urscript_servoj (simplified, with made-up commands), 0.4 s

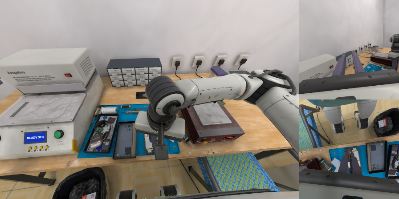R joints 83 22 -81 127 -92 99 -58, 290 -47 92, 0 0 -100, 31 95 0, 9. L joints 57 129 -71 126 30 47 -115, 377 345 354, 73 -68 1, -68 -73 0, 24. Torso joints 264. Base. Head -5 46. Camera 150 -7 485, 70 -6 -72, -9 -100 0
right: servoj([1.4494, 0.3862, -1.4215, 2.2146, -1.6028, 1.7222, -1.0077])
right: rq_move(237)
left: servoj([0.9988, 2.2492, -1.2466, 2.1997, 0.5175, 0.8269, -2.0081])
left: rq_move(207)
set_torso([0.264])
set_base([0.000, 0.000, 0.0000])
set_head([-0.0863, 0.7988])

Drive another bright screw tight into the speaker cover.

right: servoj([1.4301, 0.3875, -1.4113, 2.2187, -1.6127, 1.7362, -0.0362])
right: rq_move(255)
left: servoj([0.9984, 2.2489, -1.2452, 2.1996, 0.5175, 0.8262, -2.0071])
